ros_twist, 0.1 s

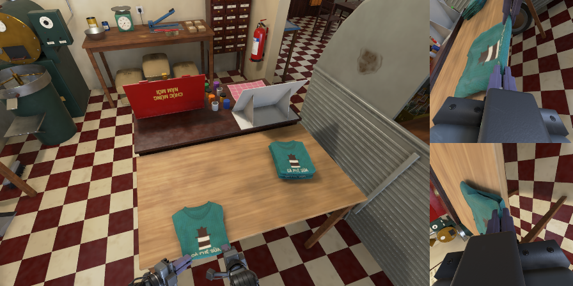R 477 -136 816, 72 1 -69, -69 -3 -72, 7. L 483 17 813, 40 -85 -35, -67 0 -74, 7. Base. Head -16 46. Camera 237 -22 1700, 67 -19 -72, -28 -96 0

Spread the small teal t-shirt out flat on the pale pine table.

right_twist: {linear: {x: 0.000, y: 0.000, z: 0.000}, angular: {x: 0.00, y: 0.00, z: 0.00}}
right_gripper: {position: 0.030}
left_twist: {linear: {x: 0.000, y: 0.000, z: 0.000}, angular: {x: 0.00, y: 0.00, z: 0.00}}
left_gripper: {position: 0.030}
cmd_vel: {linear: {x: 0.000, y: 0.000}, angular: {z: 0.00}}
head: {pan: 0.00, tilt: 0.00}
